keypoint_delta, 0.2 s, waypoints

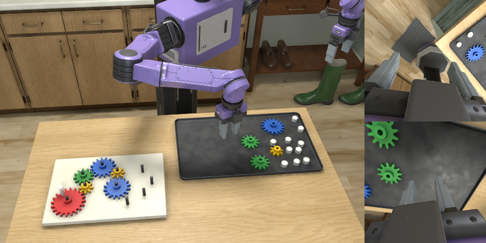R 155 934 948, -1 100 0, -89 -1 -45, 36. L 566 787 1204, 0 100 0, -75 0 -66, 94. Base. Camera 1912, 0 68 73, 100 1 0

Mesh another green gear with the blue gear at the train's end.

R564509532502500500502501500 L500500500500500500500500500 B500500500
